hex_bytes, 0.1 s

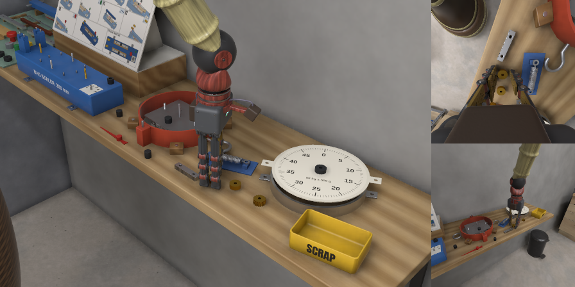R -5 700 957, -1 100 0, 32 0 95, 33. Camera 723, 0 55 84, 100 0 0

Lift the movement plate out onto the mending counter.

7F980178D800800800C0B
